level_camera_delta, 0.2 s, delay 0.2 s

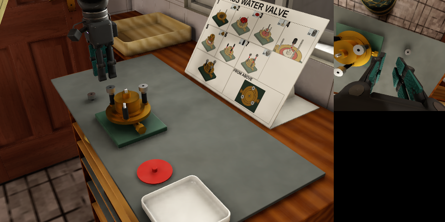R -195 397 855, 0 100 1, -50 -1 87, 30. Camera 1405, -2 53 85, 100 5 0

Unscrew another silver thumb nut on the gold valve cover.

R563481457499598501500
